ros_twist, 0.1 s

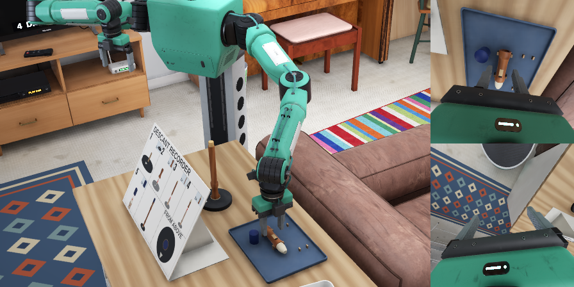R 404 -128 324, 0 0 -100, 0 100 0, 110. L 700 623 55, 0 -1 -100, -82 58 -1, 46. Base. Camera 1870 1170 1180, -72 -44 -54, -49 87 -6

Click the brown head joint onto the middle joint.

right_twist: {linear: {x: 0.000, y: 0.000, z: 0.000}, angular: {x: 0.00, y: 0.00, z: 0.00}}
right_gripper: {position: 0.110}
left_twist: {linear: {x: -0.002, y: -0.005, z: 0.001}, angular: {x: 0.00, y: 0.00, z: 0.00}}
left_gripper: {position: 0.046}
cmd_vel: {linear: {x: 0.000, y: 0.000}, angular: {z: 0.00}}
